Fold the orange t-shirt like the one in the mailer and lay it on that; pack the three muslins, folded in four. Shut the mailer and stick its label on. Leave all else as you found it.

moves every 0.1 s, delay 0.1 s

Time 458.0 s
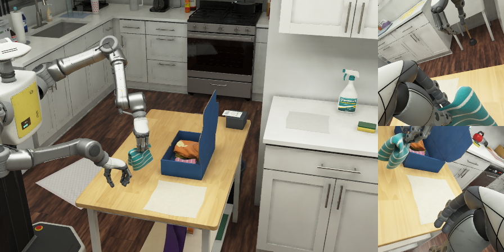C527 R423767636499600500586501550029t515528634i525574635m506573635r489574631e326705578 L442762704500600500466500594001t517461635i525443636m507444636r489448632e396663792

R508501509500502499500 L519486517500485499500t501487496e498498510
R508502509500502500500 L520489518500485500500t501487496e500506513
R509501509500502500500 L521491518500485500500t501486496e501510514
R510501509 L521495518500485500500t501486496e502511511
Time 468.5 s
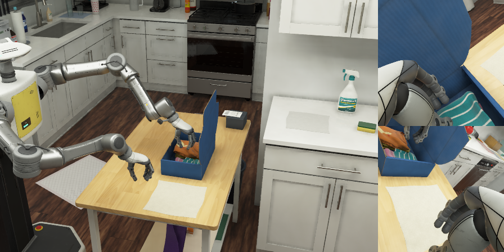C527 R444771653500600500592500539029t515528634i525574635m506573635r489574631e347714593 L492779736500600500404500527022t515468634i525430635m507430635r489430631e403687791

hold
R499500500500503500500t500498500i500502500m500502500r500502500 L494499496t500502500i500498500m500498500r500498500
R500500500500506500500t499495500i500505500m500505500r500505500 L490499491t499506500i500495500m500494500r500494500
R501502501500508500500m500505500 L486499486t499509500i500492500m500492500r500491500e500498492
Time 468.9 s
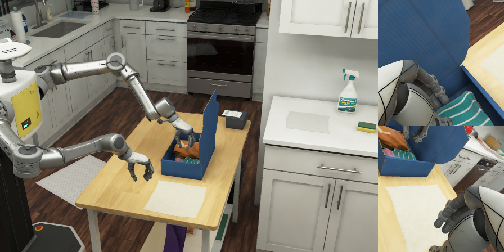C527 R445772652500600500593500537032t515527634i525575635m506575635r489575631e347715593 L491779734500600500404500527024t515469634i525429635m507429635r489429631e403687790

R502504500500510499500 L483499482500499500500
R502506500500511499500 L480499478m500497500
R502507500500512500500 L479499477
R503508500499513500500 L479499478
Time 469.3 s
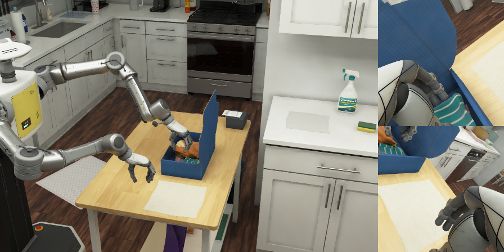C527 R446774652500600501597500523039t514523634i525579635m506579635r489579631e348718595 L484779726500600500404500527039t514477634i525422635m507422635r489421631e403685788

R503509500499513500500 L480500479500499500500
R503509500500513500500 L480500480e501500488
R504509500500512500500 L480500479e501500487
R505511502499512500500 L479503478e501503487
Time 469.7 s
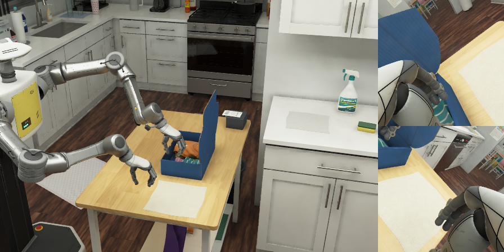C527 R448778652500600501600500501039t514523634i525579635m506579635r489579631e350723598 L475779715500600500403500526039t514477634i525422635m507422635r489421631e403684785

R505513503499512500500 L478507478e502507485
R507514505500511499500 L478513479e502510485
R507515506500511499500 L480517480
R505517506499511500500 L483520485
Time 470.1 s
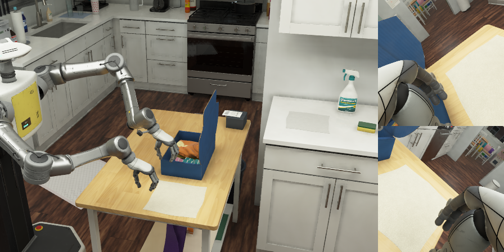C527 R451784653500600501599500486039t514523634i525579635m506579635r489579631e354728603 L468783707500600500403500526039t514477634i525422635m507422635r489421631e404687780

R503519505499510500500e508512515 L488522490
R501522503500506499500 L494523495
R500524501500502499500 L497525499
R499528500 L499527501
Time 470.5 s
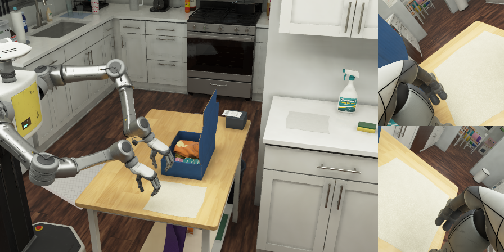C527 R452794654500600501597500475039t514523634i525579635m506579635r489579631e355734607 L464794703500600501403500526039t514477634i525422635m507422635r489420631e405696778

R499529500 L498530501e501527493
R499529501e500511507 L499530501e500526492
R499526501e501514509 L499526501e499525493
R499520500 L499520501e499521495
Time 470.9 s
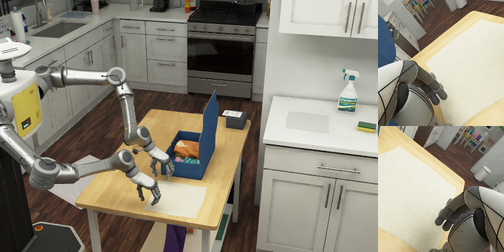C527 R452805654500600500597500475039t514523634i525579635m506579635r489579631e355740610 L464805703500600501403500526039t514477634i525422635m507422635r489420631e405705776

R498514501 L499514501e499516495
R498506501 L498507501
hold
hold
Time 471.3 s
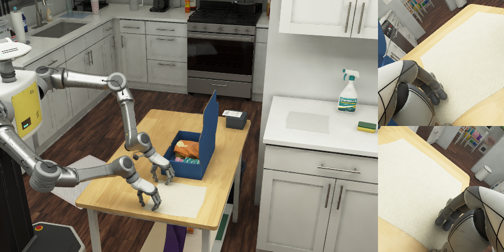C527 R452810654500600500597500475039t514523634i525579635m506579635r489579631e354742611 L464810703500600500403500526040t514477634i525421635m507422635r489420631e405709775

hold
R501501500t500502500i500499500m500499500r500498500 L501500500t500498500i500502500m500501500r500502500
R502501500t501505500i500495500m500496500r500495500 L502500500t501495500i500505500m500505500r500505500
R503501499m500496500r500495500 L502500500t501495500i500505500r500505500
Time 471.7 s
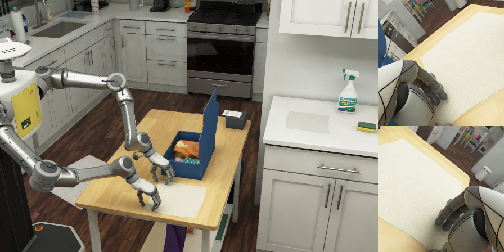C527 R453810654500600500597500475037t514524634i525577635m506577635r489576631e354742611 L465810703500600500403500526035t514475634i525424635m507424635r489423631e405709775

R503501499t501505500i500496500m500496500r500495500 L502501500t501496500i500505500m500505500r500505500
R503501500t501504500i500496500m500496500r500495500 L503501500t501497500i500505500m500505500r500505500
R503501499t501505500i500496500m500496500r500495500 L503501500t501497500i500505500m500504500r500505500
R503501499i500496500m500496501r500495500 L502501500500499500500t501497500i500505500m500504500r500505500
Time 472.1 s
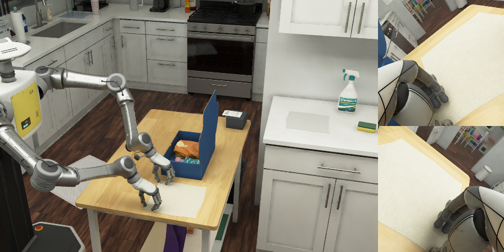C527 R454810654500600501597500475028t515527634i525571635m506571635r489570631e355742612 L466810703500600500403500526024t515471634i525430635m507430635r489430631e404710774

R503501499t501506500i500496501m500496501r500495500 L502501500t501496500i500504500m500504500r500505500
R503501499i500496500m500496500r500495500 L502501500i500505500m500504500r500505500
R503502499t501506500i500495500m500495500r500495500 L503501500t501496500i500505500m500505500r500505500
R503502500t501506500i500495500m500495500r500495500 L503501500t501495500i500505500m500505500r500505500
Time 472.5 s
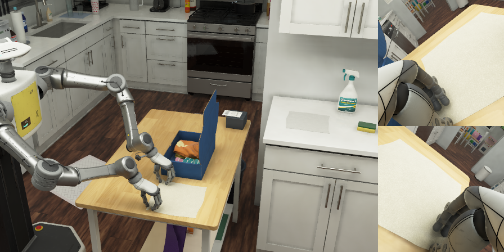C527 R456810654500600501597500475019t515530635i524565635m506565635r489563631e356742613 L467810702500600500403500525016t516468634i525436635m507435635r489436631e404710773

R503502499i500495500m500495500r500495500 L502501500i500505500m500505500r500505500
Rt502509499i500495500m500495500r500494500 Lt501495500i500505500m500505500r500505500
Rt501509499i500495500m500495500r500494500 Lt501494500i500506500m500505500r500505500
Ri500495500m500495500r500494500 L500502500t501494500i500506500m500505500r500505500
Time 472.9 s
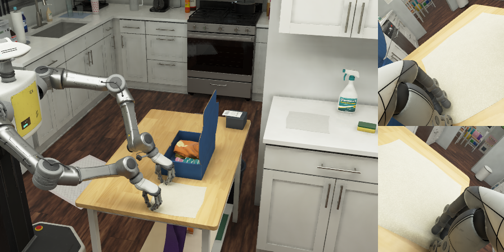C527 R457810653500600501597500475007t516536635i525559636m506559635r489556632e356742614 L468810702501600500403501525006t516464635i525441636m507442635r489442631e404710773

Rt501507500i500494500m500495500r500495500 Lt501494500i500507499m500505500r500505500
Rt501506500i500494499m500495500 Lt501494500i499506498m500505500r500505500
Rt501507500i500494499m500494500 Lt501494500m500504500
Rt501505498i500498499m500498499 L499502501t501496499i499502499m500501499
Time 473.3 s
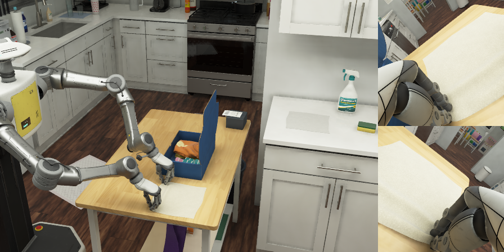C527 R457810653500600500597500475000t517540636i525554636m507556637r489551632e356742614 L468810702500600500403500525000t517460635i525446635m507446636r489448632e404710772

Rt502511497i499495498m500496498 Lt501491497i499505498m499503498
Rt502517495i498493497m500494497 Lt502487496i498508498m499505498
Rt502518495 Lt502486495
Rt502517495 Lt502487496
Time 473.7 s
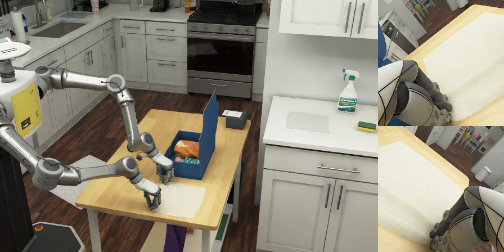C527 R457810653500600500597500475000t517539636i525551635m507555636r489551632e356742614 L468810702500600500403500525000t517459635i525447635m506447636r489449632e404710772

Rt502517495 Lt501487496
R498502501t502517495 L498501501t501487496
R495497501t502517495 L496496502t502487496
R492492502t502517495 L492491504t502487496
R486489503t502517495 L486489506t501488496i499505498
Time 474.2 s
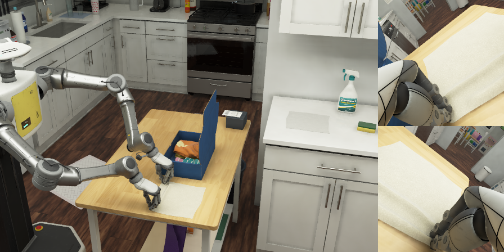C527 R455809653500600500597500475000t517540636i525551635m507554636r489551632e356742612 L467809702500600500403500525000t517457635i524451634m506447636r489449632e404709774

R481490504t502517495 L481490507t501488496e501490510
R476493506t502517495 L476494507t501488496e500491510
R473496507t502517495 L473497508t501488496e500495512
R470498508t502517495 L470498508t501488496e500497513
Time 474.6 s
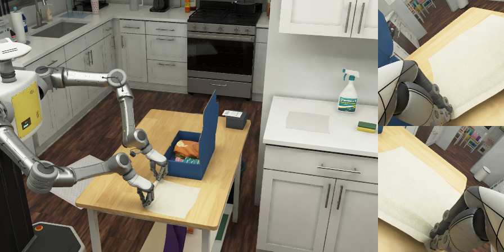C527 R446806656501600500597499475000t517540636i525551635m507554636r489551632e351741607 L458806705501600500403501525000t517458635i525450634m506447636r489449632e405704780

R467499509t502517495 L467499509t501488496e500498513
R466499510t502517495 L466499509t501488496e500498512
R466499510t502517495 L465499509t501488496e499498512
R466499509t502517495e490502492 L466499510t501488496e499499511
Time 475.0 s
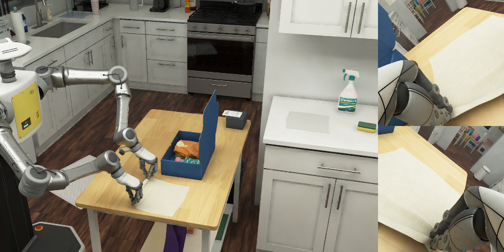C527 R432806659501600500597499475000t517540636i525551635m507554636r489551632e345744601 L444806709501600500403501525000t517458635i525450634m506447636r489449632e405703787

R466499509t502517495 L466499509t501488496e499500510
R467499509t502517495m499495498 L467500509t501488496e499501509
R468500509t502517495 L468500509t501488496e500502507
R469499509t502517495 L469500509t501488496e499501507
